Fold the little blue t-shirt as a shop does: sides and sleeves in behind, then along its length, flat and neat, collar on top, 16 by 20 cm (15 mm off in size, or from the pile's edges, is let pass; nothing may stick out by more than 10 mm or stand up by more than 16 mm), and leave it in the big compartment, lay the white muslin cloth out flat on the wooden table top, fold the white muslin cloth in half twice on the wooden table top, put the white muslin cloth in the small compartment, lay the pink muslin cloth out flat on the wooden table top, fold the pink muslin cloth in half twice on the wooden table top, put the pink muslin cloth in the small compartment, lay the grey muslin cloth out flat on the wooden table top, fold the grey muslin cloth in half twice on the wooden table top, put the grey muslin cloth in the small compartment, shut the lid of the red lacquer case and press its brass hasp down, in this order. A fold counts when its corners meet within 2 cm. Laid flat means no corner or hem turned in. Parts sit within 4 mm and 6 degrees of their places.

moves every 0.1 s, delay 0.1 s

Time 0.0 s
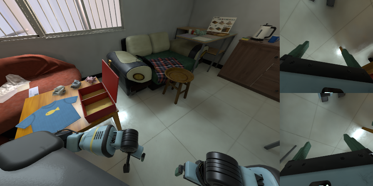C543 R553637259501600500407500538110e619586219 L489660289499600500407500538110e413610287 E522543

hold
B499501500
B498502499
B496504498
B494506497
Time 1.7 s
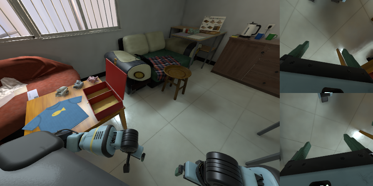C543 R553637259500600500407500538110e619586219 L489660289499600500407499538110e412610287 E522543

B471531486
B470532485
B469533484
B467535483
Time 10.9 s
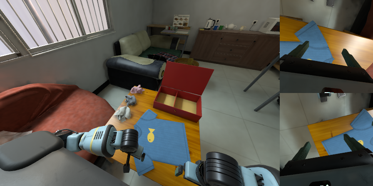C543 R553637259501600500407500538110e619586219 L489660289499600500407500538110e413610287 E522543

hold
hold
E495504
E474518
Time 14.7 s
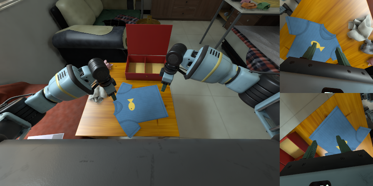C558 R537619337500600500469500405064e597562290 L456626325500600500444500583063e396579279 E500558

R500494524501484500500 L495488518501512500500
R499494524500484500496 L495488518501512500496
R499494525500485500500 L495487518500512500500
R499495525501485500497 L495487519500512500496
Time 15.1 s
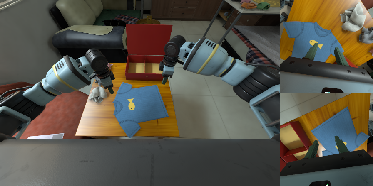C558 R537617347500600499493499400055e590559293 L454620333500600500461500592055e398575282 E500558

R500495524501485500500 L495488517500512500500
R500495522501486500500 L496489515500511500500
R499496516501489500500 L496491513501508500500
R499497511501492500500 L497494509501505500500
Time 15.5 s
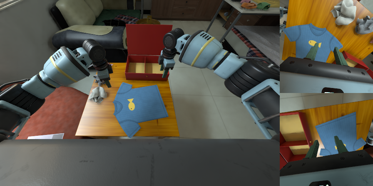C558 R537615357500600500515499401052e583556296 L452615340500600500477500597051e399571285 E500558

R500498506 L499497504500503500500
R501499502500499500497
R500500500500500500497
hold
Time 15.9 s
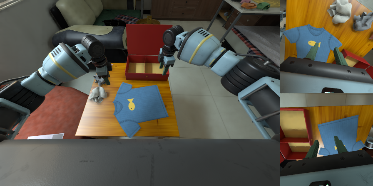C558 R537614359500600500520500402049e582556297 L451614342500600500481500598051e400570286 E500558

hold
hold
R500501500
R500504500e501505500 L500504500e500503501
R500510500e500515500 L500509500e501512500
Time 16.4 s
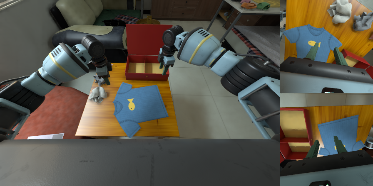C558 R537614359500600500520500402049e582557297 L452614342500600500481500598051e400570286 E500558

R500515500e500524500 L500515500e502520500
R500520500e500530500 L500520500e503526500
R500524499e500532500 L500524500e503529500
R500526500e499532500 L500526500e503528500
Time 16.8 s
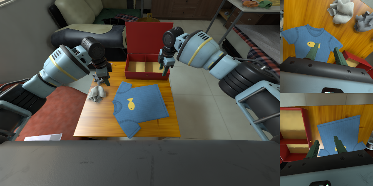C558 R537615357500600500520500402049e582562295 L452615340501600500481500598051e401575284 E500558

R500524500e499529500 L500524500e502526500
R500520500e500524501 L500519500e501522501
R501517500500500500500e501521502 L500516500e500520502
R501517500e501522502 L499517500e500521502
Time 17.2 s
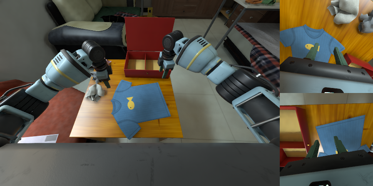C558 R537617355500600500520500402049e582566293 L452617338500600500481500598051e401577281 E500558

R500517500e501523502 L499517501e500521502
R500518500e501523502 L500518500499500501500e501522503
R500520500e501525502 L500519500e501523503
R500521501e501527502 L500521501500500500500e500525502
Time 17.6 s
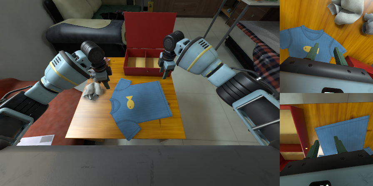C558 R537616353500600500520500402049e583568291 L452616335500600499481501598051e401578280 E500558

R500520500e501526503 L500520501e499525502
R500519500e502525503 L500519500e499525502
R500519500e502526503 L500519500e499524502
R501520500e501527503 L500520500e499525502
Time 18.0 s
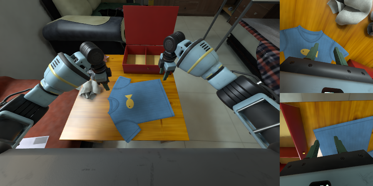C558 R537616350500600500520500402049e583569289 L451615332500600499481501598051e401579278 E500558

R500520500e501527503 L500520500e499525502
R500519500e502526503 L500518500e499525503
R500519500e502527503 L500518500e499526503
R501516501e501527504 L500517500e499525503
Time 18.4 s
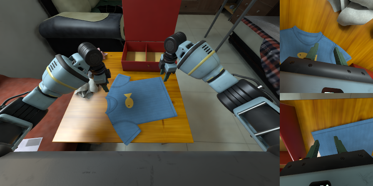C558 R537614346500600500520500402049e584571287 L451614329500600499481501598051e400581275 E500558

R500512500e501526504 L500513500500500500500e499524505
R500506500e500519503 L500506500501500500500e500517504
R500501500 L500501500e500508501
hold
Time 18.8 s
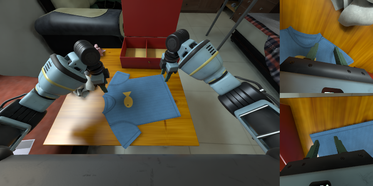C558 R537610343500600500519500402049e584571285 L451609326500600500481500598051e400579274 E500558

hold
hold
hold
R500504500 L501504500
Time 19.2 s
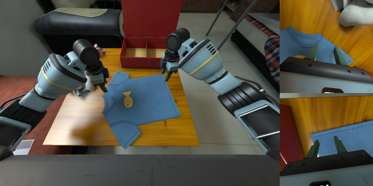C558 R537610343500600500520500402049e584571285 L451609326500600500481500598051e400579274 E500558

R500508500 L501508500e497498500
R500512500 L502512500e494494500
R500515500 L502514500e493493500
R500516500501500500500 L502515500e495495500
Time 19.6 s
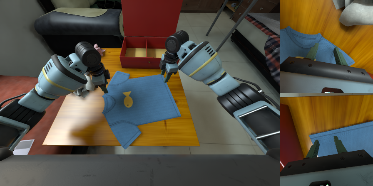C558 R537614343500600500520500402049e584573284 L452613326500600500480500598051e399578274 E500558

R500516500 L502516500e498499499
R500513500 L501512501
R500509500 L501508500
L501504500
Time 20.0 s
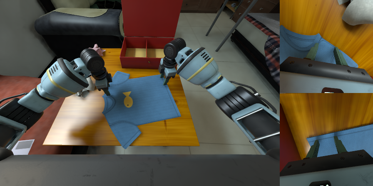C558 R537620343500600500520500402049e584575283 L453619327500600500480500598051e398578274 E500558

L501502500500500500497
hold
hold
hold
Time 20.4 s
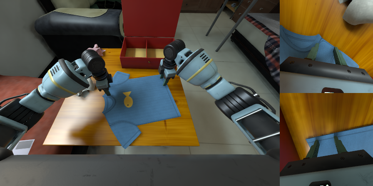C558 R537620343500600500520500402049e584575283 L453619326500600500480500598048e398578274 E500558

hold
R500503500 L500504500
R500505500 L500505500
L500506500
R500503500
hold
